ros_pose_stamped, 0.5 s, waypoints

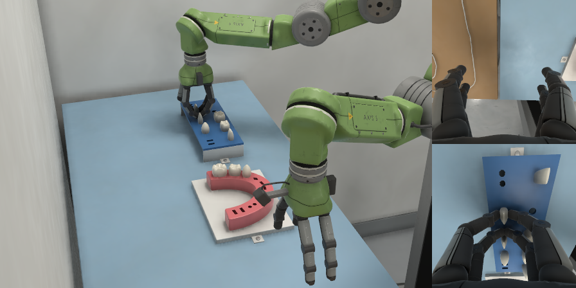R 536 -346 880, 0 0 -100, -99 -14 0, 9, tips 18 -12 146, 18 13 147, -18 6 146, -18 -5 146. L 426 397 988, 0 0 -100, 14 -99 0, 126, tips 18 74 147, 18 -74 147, -18 -74 147, -18 74 147. Base. Camera 666 1193 1677, -10 -86 -51, -99 13 -2
right_pose: {position: {x: 0.5361, y: -0.3464, z: 0.8798}, orientation: {x: -0.754, y: 0.657, z: 0.001, w: 0.001}}
right_gripper: {position: 0.0087}
right_thumb: {thumb_x: 0.0184, thumb_y: -0.0116, thumb_z: 0.1465}
right_index: {index_x: 0.0184, index_y: 0.0131, index_z: 0.1467}
right_middle: {middle_x: -0.0184, middle_y: 0.0058, middle_z: 0.1455}
right_ring: {ring_x: -0.0184, ring_y: -0.0053, ring_z: 0.1456}
left_pose: {position: {x: 0.4257, y: 0.3969, z: 0.9881}, orientation: {x: -0.998, y: -0.070, z: 0.001, w: 0.001}}
left_gripper: {position: 0.1261}
left_thumb: {thumb_x: 0.0184, thumb_y: 0.0740, thumb_z: 0.1466}
left_index: {index_x: 0.0184, index_y: -0.0741, index_z: 0.1465}
left_middle: {middle_x: -0.0184, middle_y: -0.0741, middle_z: 0.1465}
left_ring: {ring_x: -0.0184, ring_y: 0.0741, ring_z: 0.1465}
base: {forward: 0.0000, left: 0.0000, turn_left: 0.000}

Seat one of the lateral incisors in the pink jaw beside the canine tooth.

right_pose: {position: {x: 0.5288, y: -0.3242, z: 0.9408}, orientation: {x: -0.773, y: 0.634, z: 0.001, w: 0.002}}
right_gripper: {position: 0.0000}
right_thumb: {thumb_x: 0.0184, thumb_y: -0.0014, thumb_z: 0.1423}
right_index: {index_x: 0.0184, index_y: -0.0024, index_z: 0.1401}
right_middle: {middle_x: -0.0184, middle_y: -0.0055, middle_z: 0.1399}
right_ring: {ring_x: -0.0184, ring_y: 0.0060, ring_z: 0.1399}
left_pose: {position: {x: 0.4257, y: 0.3967, z: 0.9882}, orientation: {x: -0.998, y: -0.070, z: 0.001, w: 0.001}}
base: {forward: 0.0000, left: 0.0001, turn_left: 0.000}
